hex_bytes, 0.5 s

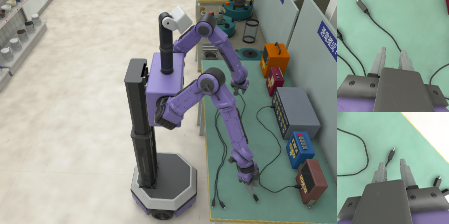R 356 1121 610, 34 91 -25, -63 1 -78, 32. L 425 1122 1278, 25 91 33, 83 -2 -56, 32. Base. Camera 1204, -2 71 70, 100 2 0

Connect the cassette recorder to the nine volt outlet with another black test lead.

509BAD72D6487BFB9CA9685640289EA9C7D926DA9B800800800
